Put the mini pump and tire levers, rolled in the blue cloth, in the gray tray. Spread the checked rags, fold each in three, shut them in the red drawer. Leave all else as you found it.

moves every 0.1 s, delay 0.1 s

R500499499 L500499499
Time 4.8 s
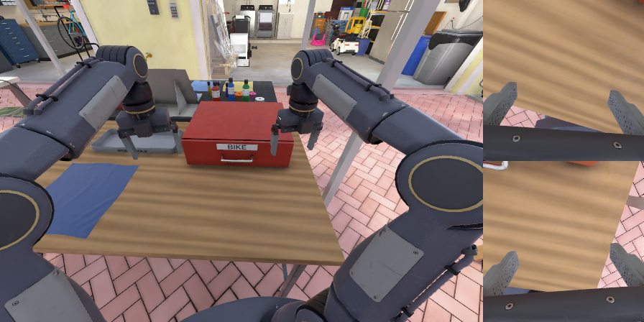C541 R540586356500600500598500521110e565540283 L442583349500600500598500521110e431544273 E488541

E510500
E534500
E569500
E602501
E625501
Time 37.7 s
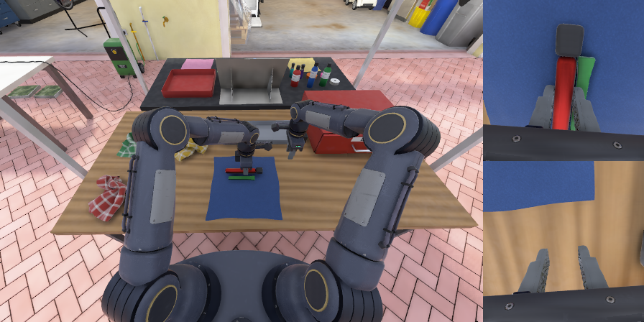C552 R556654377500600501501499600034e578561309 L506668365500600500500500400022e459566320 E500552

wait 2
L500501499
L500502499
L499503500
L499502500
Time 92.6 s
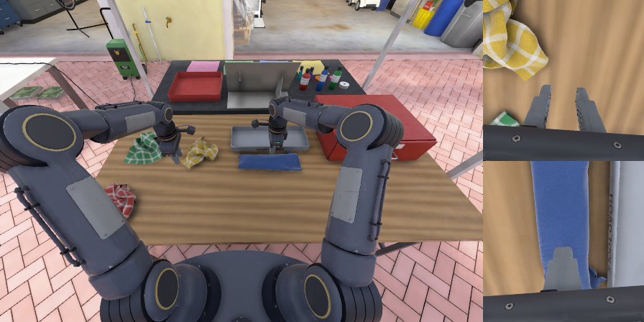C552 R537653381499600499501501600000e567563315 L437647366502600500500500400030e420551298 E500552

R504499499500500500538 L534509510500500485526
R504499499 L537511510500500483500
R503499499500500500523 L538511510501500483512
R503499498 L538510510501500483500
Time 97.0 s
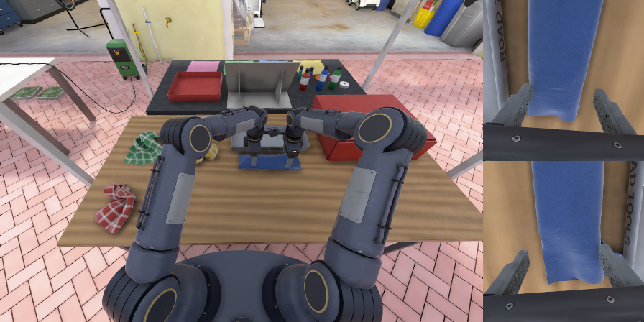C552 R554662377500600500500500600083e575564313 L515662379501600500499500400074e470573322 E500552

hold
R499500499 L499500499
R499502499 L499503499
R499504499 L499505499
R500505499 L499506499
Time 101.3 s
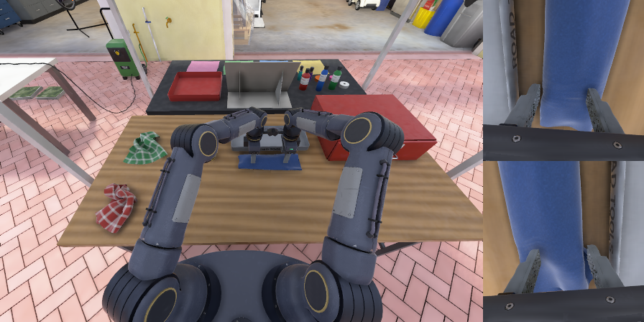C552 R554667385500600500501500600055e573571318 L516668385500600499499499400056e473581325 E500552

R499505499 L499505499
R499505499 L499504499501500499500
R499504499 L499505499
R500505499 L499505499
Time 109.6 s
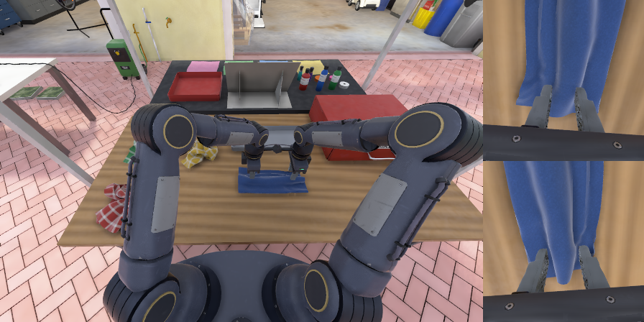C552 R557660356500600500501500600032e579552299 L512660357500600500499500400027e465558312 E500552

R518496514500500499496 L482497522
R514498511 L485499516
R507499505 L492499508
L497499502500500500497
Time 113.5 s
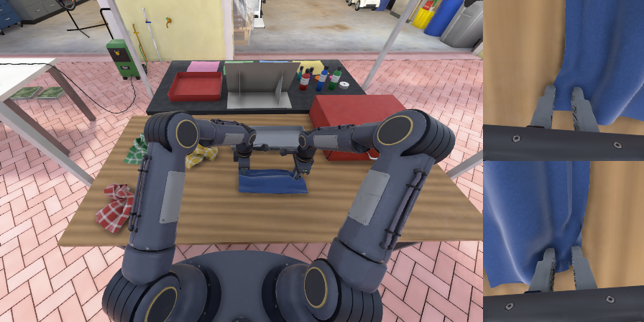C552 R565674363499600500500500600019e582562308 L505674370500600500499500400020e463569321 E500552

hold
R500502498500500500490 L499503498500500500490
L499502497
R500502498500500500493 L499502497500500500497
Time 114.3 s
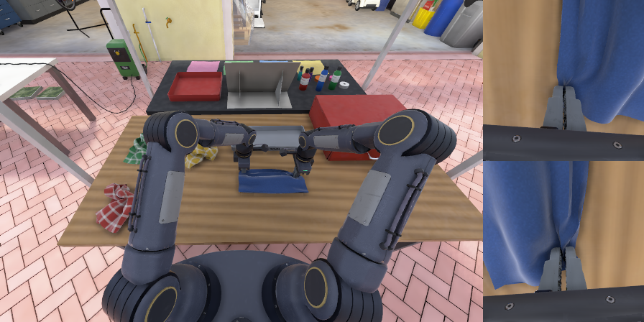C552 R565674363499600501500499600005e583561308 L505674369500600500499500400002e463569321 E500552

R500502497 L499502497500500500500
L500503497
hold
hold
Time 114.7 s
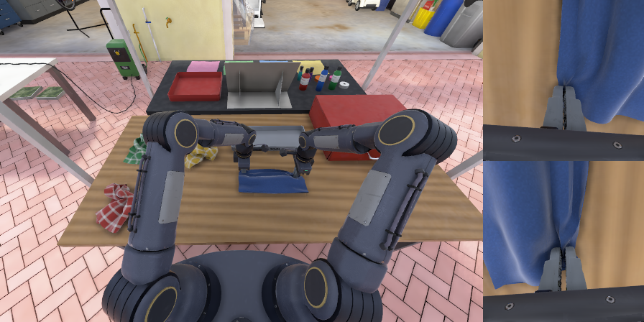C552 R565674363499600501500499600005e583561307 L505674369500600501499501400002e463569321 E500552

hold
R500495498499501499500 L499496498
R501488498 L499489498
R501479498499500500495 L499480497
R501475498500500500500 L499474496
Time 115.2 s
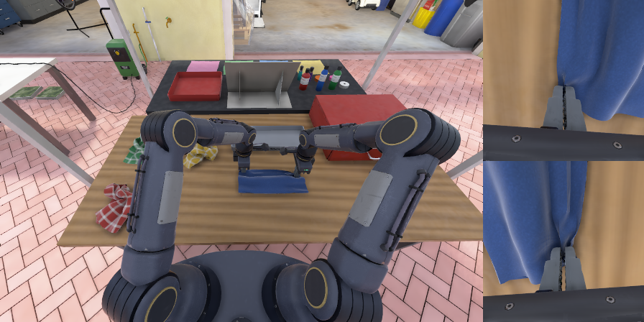C552 R565671362500600500501500600004e582560306 L504671368500600500499500400002e463567320 E500552

R501474498 L499474496499500500500
R500475497499501499500 L498476495
R500477496 L499477492
R499478493 L500477487
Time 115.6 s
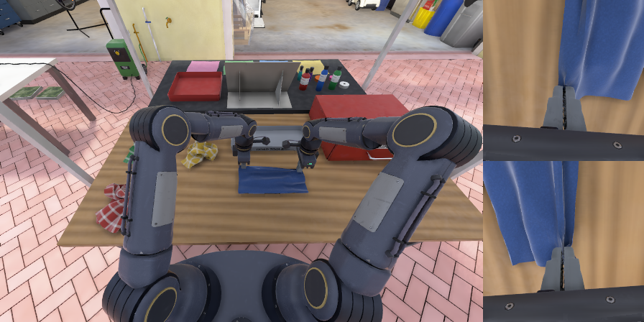C552 R565660361500600499502501600002e582555301 L504661367500600499499499400002e461562316 E500552

R499479489 L500479482
R499479487 L499480479
R500481485 L499481477
R500484484 L499483476
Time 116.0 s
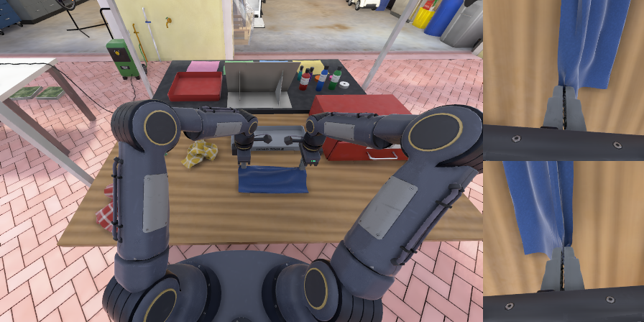C552 R565652357501600499502501600002e582551295 L504652360500600499499499400002e458556311 E500552

R500486482 L500486476
R499488480 L499488476
R499489477 L500489475
R499490474 L500490474
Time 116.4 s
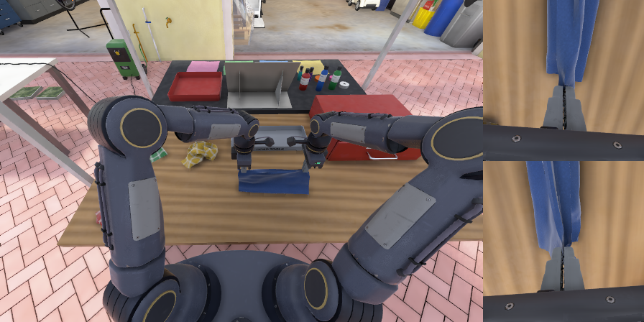C552 R565647350501600499502501600002e583546288 L504647350500600499499499400002e455549304 E500552

R500491472 L499491473
R500493471 L499493473
R499496473 L499496473
R499499474 L500499474
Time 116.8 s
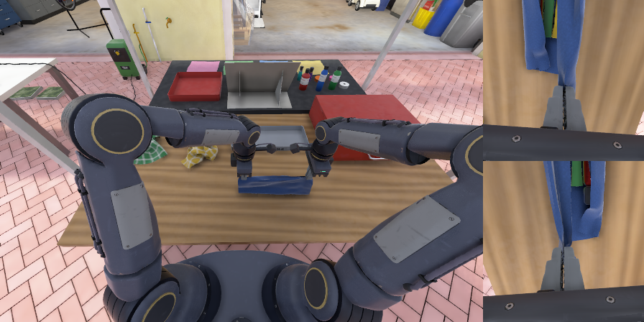C552 R565644339501600499502501600002e583542278 L504644340500600499499499400002e453544298 E500552

R499502474 L500502474
R500504473 L499505474
R500507474 L499508473
R500509474 L499509474
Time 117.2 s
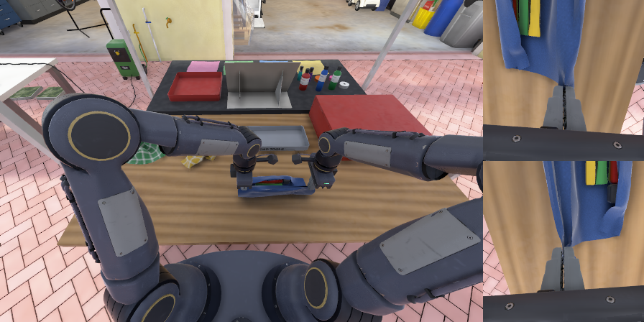C552 R565645328501600499502501600002e583539270 L504645329500600499499499400002e452541293 E500552

R499508480 L500508480
R499506486 L500506486
R500503492 L499503492
L499501497
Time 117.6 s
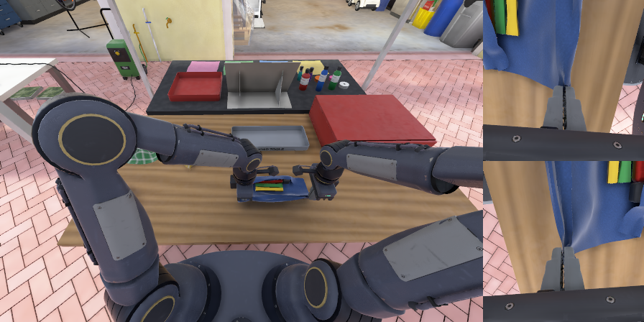C552 R565648321501600499502501600002e582538266 L504648322500600499499499400002e452540291 E500552

hold
hold
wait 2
R499503496 L499502495
R499506491 L499506491
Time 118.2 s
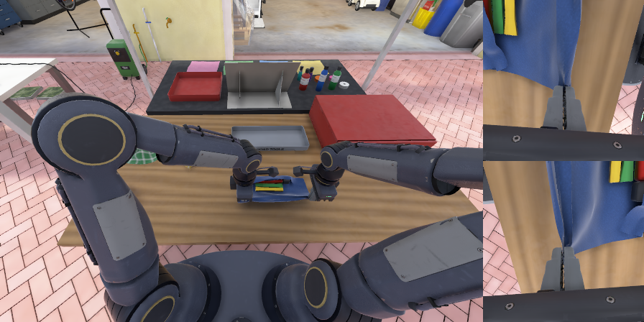C552 R565648321501600499502501600002e582538265 L504649321500600499499499400002e452540291 E500552

R500510487 L499510487501500500500
R500512485501499500500 L500513485
R500515484 L500514484
R500515485 L499515485
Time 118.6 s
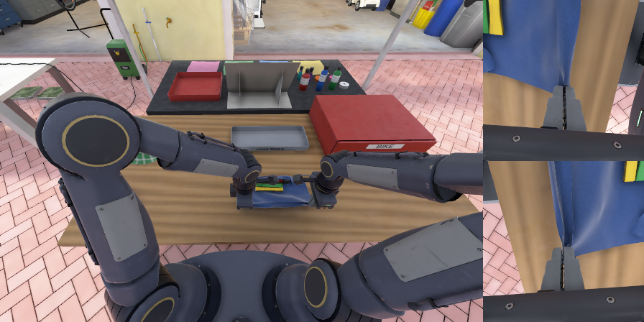C552 R565653316501600500501500600002e582538265 L504653316500600500499500400002e454540290 E500552

R499516485500500501500 L498516486
R500516486 L499516486
R500517487 L499516487
R500517488 L499517487
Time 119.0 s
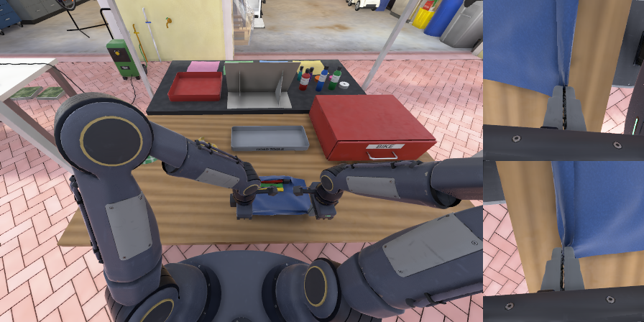C552 R565660310500600500501500600002e583538267 L504660311500600500499500400002e457541291 E500552

R500518488 L499518488
R501517489 L499518489
R501519489 L498519490
R500518491 L499518491
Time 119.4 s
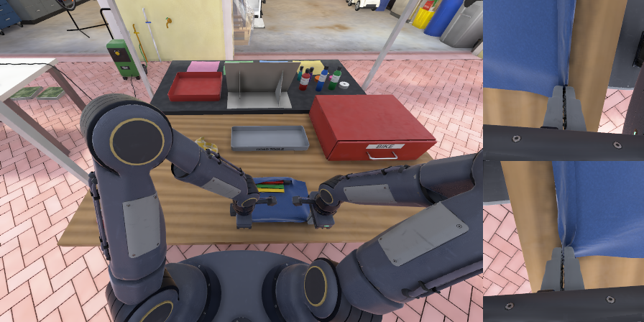C552 R566667306499600500501500600002e584540272 L503667307500600500499500400002e463542293 E500552

R500515493 L499515494
R500510496 L499511495
L499505497
hold
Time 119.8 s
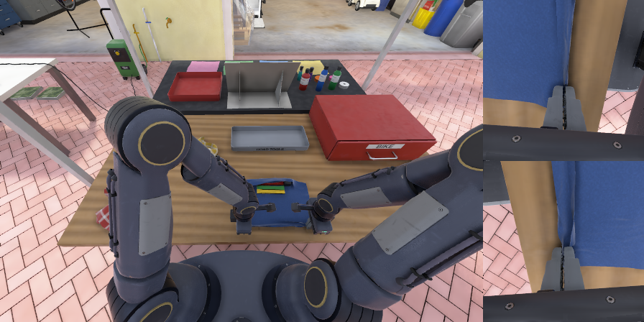C552 R566673304499600500501500600002e584542279 L503673304500600500499500400002e468545295 E500552

hold
hold
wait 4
R500500498500500500510 L499501498501500500510
R500500496500500500508 L499501496501500500508
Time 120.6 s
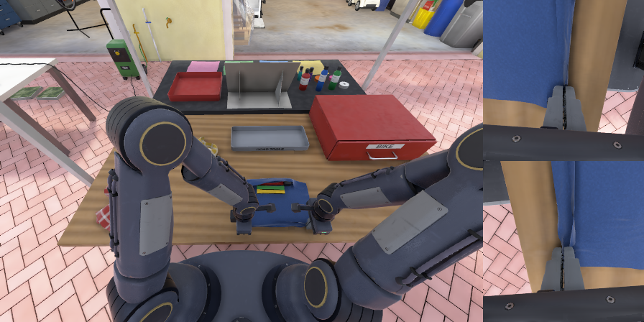C552 R566673304499600500501500600002e584542279 L503673304500600500499500400002e469545295 E500552

R500500494500500499516 L499500495500500500516
R499500494 L499499494
R499500494500500500524 L499500494500500500524
R500499495 L500500494
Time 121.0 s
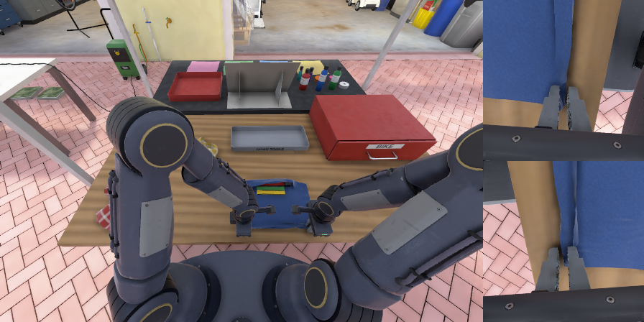C552 R565673302500600500500500600015e583542279 L503673303500600500499500400010e470545294 E500552

R500499495 L500499495
hold
hold
hold
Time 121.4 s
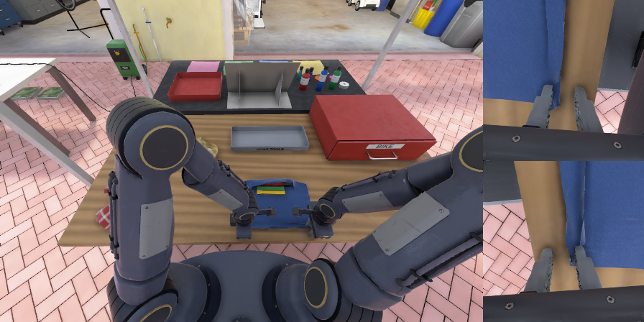C552 R566673301499600500500500600026e584542278 L503673301500600501499501400026e470544293 E500552

R500489501 L499489500
R500478502501500499500 L499478501
R499472504 L499472504500500500500
R497476508500500499505 L498474508499500500500
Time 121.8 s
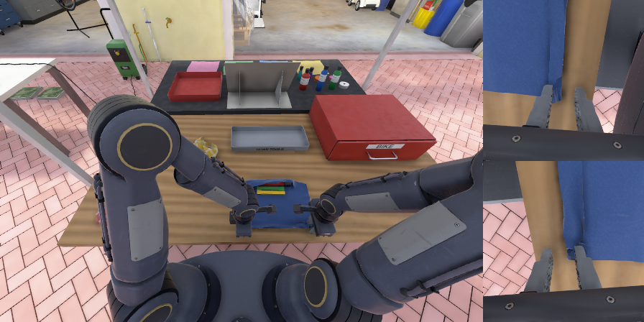C552 R566668301500600501500499600026e583540272 L503668302500600501499501400026e466542291 E500552

R492481517 L495478516
R486486525500500500508 L492483522500500500497
R481489533 L488487529
R478492538500500500504 L486489532500500500496
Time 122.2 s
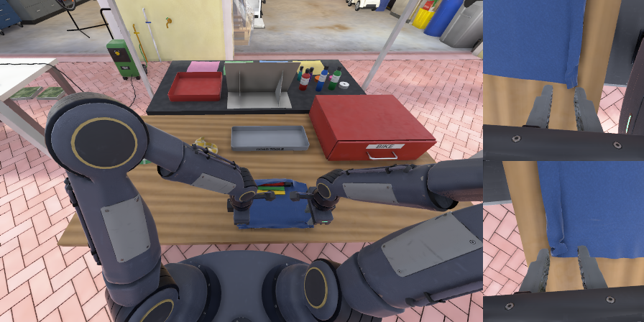C552 R562660310501600501500499600034e582538267 L501659309500600500499500400026e456540290 E500552

R475494542 L485491535
R474495544500500500503 L485492536
R475496543 L486495535
R476498540 L488497532501500500495
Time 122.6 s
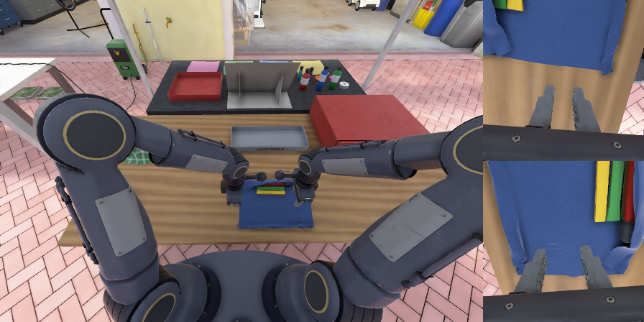C552 R554658325501600500500500600040e580541280 L496656322500600499499499400022e450541293 E500552

R478499536 L490499529
R479500535501500501504 L492499527500500500497
R479501536 L493499527
R480502535 L494499525
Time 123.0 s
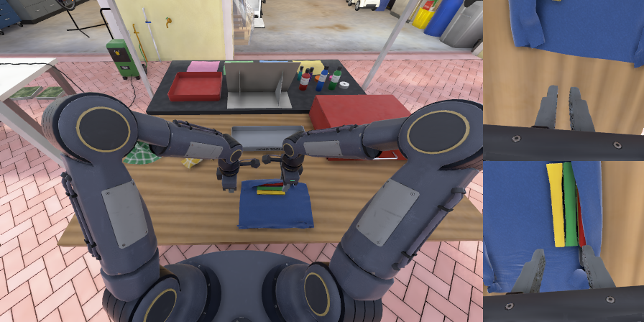C552 R544658343500600500501500600044e576546293 L492655336500600499499499400014e448544297 E500552

R484502527 L495500520
R488501519 L497499513
R494501509 L498499506
hold
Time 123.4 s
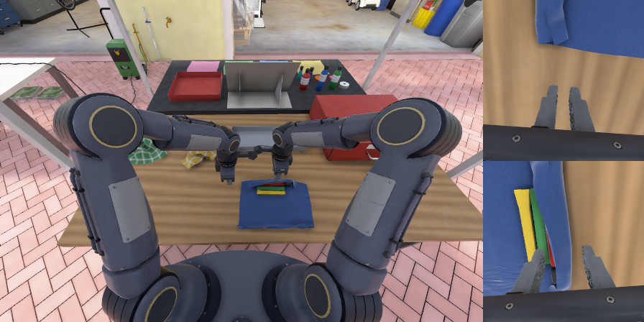C552 R538659354500600500500500600044e572551302 L490655344500600499499499400014e447547301 E500552

hold
hold
R500499499
hold
L501500499
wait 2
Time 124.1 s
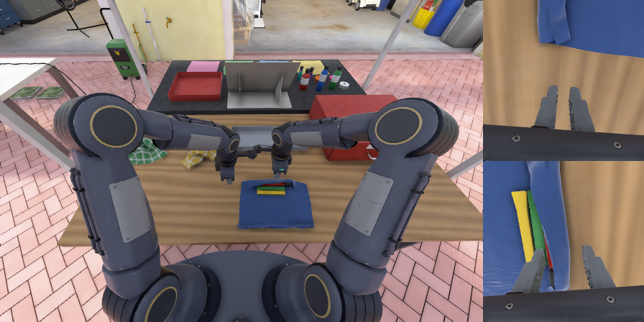C552 R537659354500600501500499600044e572552302 L490655344500600499499499400014e447547301 E500552

hold
R499502497
R498505495500501500503
R497509493
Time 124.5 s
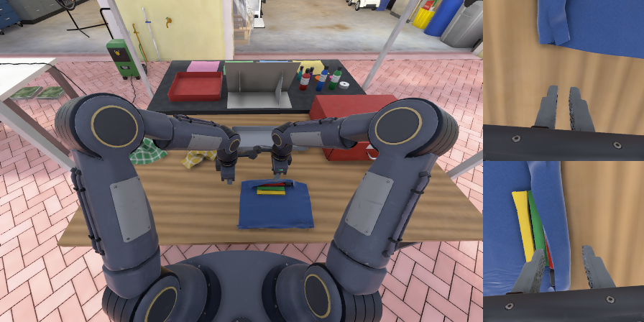C552 R537660353500600500501500600044e572552303 L490656344500600499499499400014e447547301 E500552

R497511492
R498513493
R499513496
R500513498
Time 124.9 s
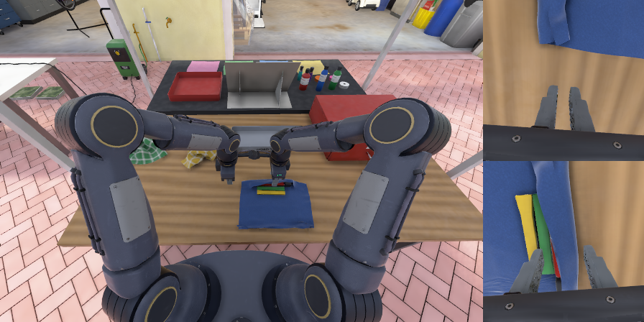C552 R536665351500600500501500600047e571553304 L490655344500600499499499400014e447547301 E500552

R500514499
R500512499
R500508499
hold
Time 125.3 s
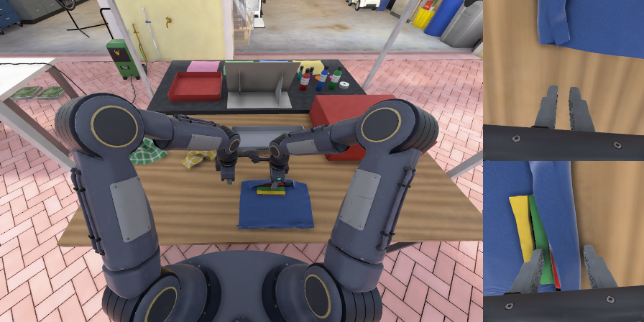C552 R536670351500600500501500600047e570555307 L490656344500600499499499400014e447547301 E500552

hold
hold
R499499499499500500496
R499499498
R500500497500500500495
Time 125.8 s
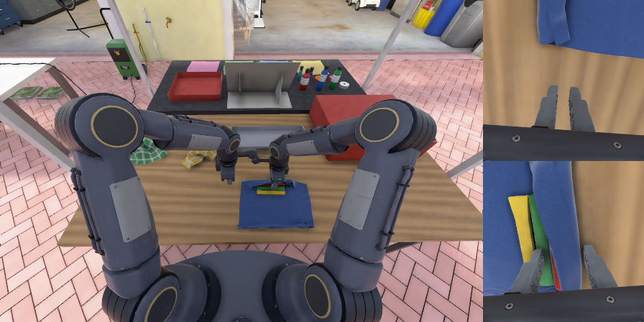C552 R536671351500600500501500600047e570556308 L490655344500600499499499400014e447547301 E500552

R500499496
R500499497500499499495
R499499497500499500495
R499500498500500500495
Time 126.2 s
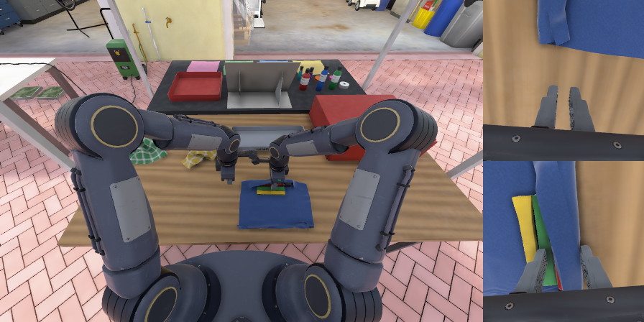C552 R536671350500600500501500600040e570555307 L490655344500600499499499400014e447547301 E500552

R500499498500500500495
R500499499500500500495
R500499499500500500495
R499500499500500500496
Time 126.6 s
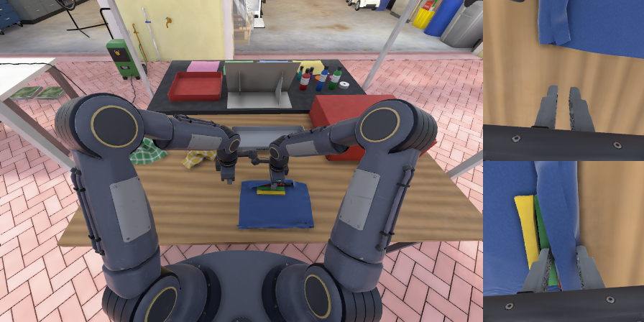C552 R536671349500600500500500600030e570555307 L490656344500600499499499400014e447547301 E500552

R499500499500500500495
hold
R500499499500500500495
hold
R500499499500500500495
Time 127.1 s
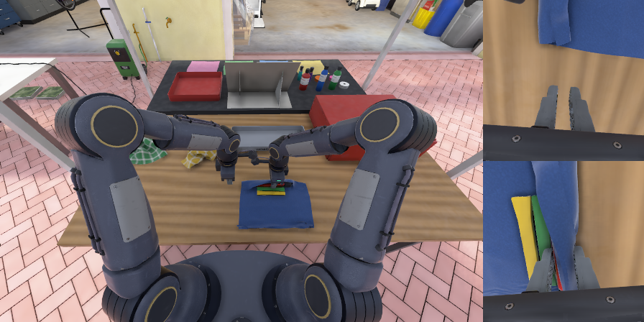C552 R536671349500600499501501600023e570555307 L490656344500600499499499400014e447547301 E500552

hold
hold
hold
R500499499500500500504
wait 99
R500497499501500500500
R500494499
R500492498
R499491496
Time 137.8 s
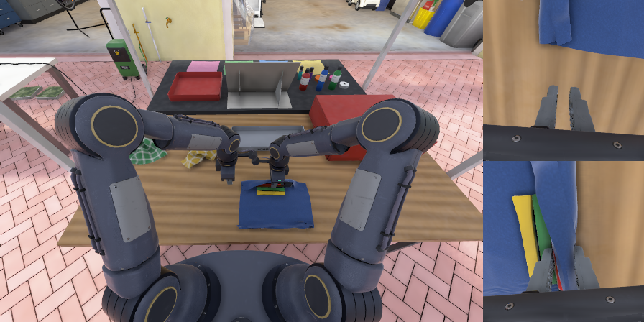C552 R536670349500600500501500600023e570555306 L490656344500600499499499400014e447547301 E500552

R499493494
R500496492
R500498490
R500498489
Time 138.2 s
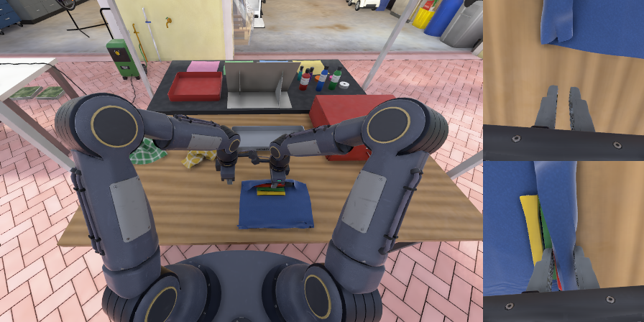C552 R536668348500600500501500600023e570553304 L490655344500600499499499400014e447547301 E500552

R500498488
R500499489
R500500491
R500501494
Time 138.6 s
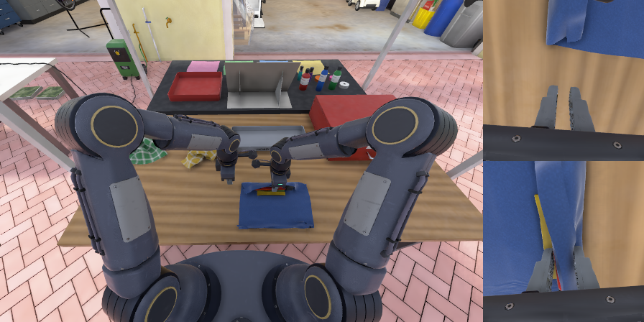C552 R536667343500600500501500600023e570551302 L490655344500600499499499400014e447547301 E500552

hold
hold
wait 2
R499500499
R499501499
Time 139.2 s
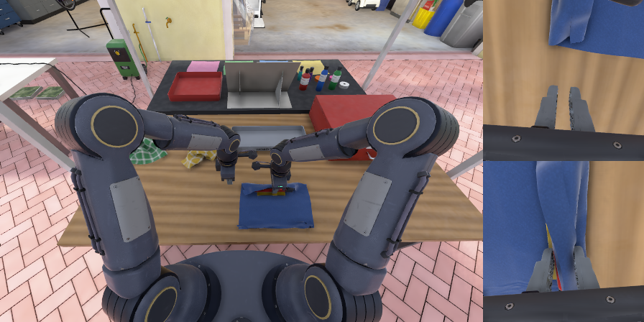C552 R536668342500600500501500600023e570551302 L490656344500600499499499400014e447547301 E500552

R500502499
R500502499
R500503499
R500503499
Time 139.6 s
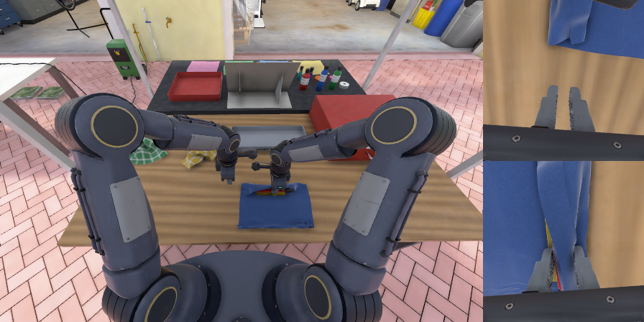C552 R536669342500600500501500600023e570551302 L490656344500600499499499400014e447547301 E500552

R500499499
hold
hold
hold
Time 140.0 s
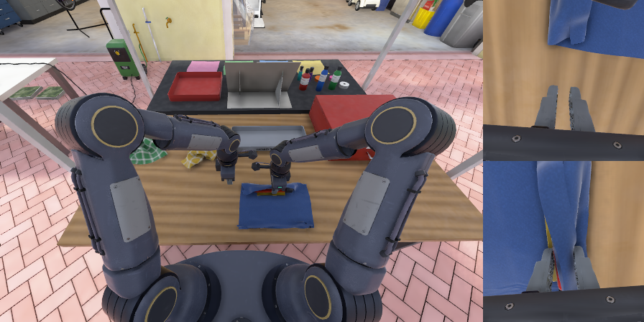C552 R536669342500600500501500600023e570551303 L490656344500600499499499400014e447547301 E500552

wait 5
R500500499501500500511
hold
hold
hold
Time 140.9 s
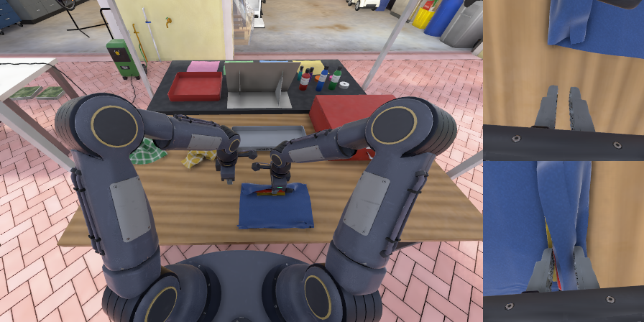C552 R536669342500600501501499600023e570551302 L490655344500600499499499400014e447547301 E500552

hold
hold
hold
hold
R500489499
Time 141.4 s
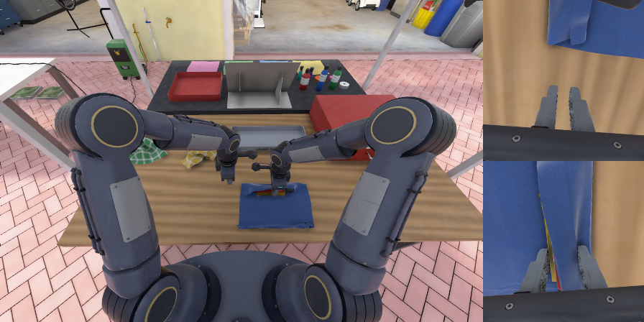C552 R536669342500600501501499600034e570551302 L490656344500600499499499400014e447547301 E500552

R500480499
R500475499499501501500
R502477499499501501494
R510484500 L502500499
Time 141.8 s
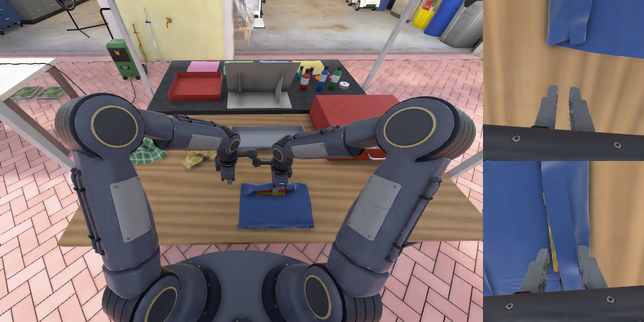C552 R536662342499600500501500600034e572549299 L490655344500600499499499400014e447547301 E500552

R519491501 L505500499
R529496501500500500495 L509501499
R537497501 L511502499
R541498500500500500495 L514504499
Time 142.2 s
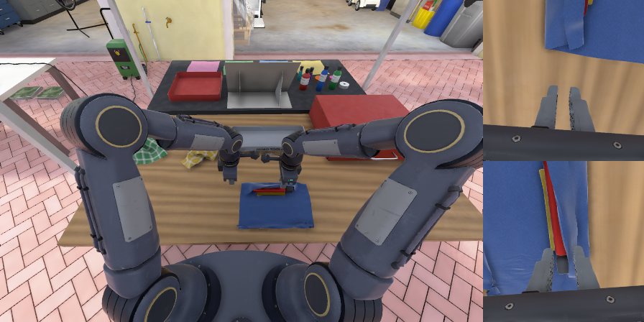C552 R545658342499600500501500600023e576547294 L493656344500600499499499400014e448547302 E500552

R542498501 L516504499
R538501501500500499496 L518506499501500500500
R534505500500500499494 L520509499
R524509499 L519510499
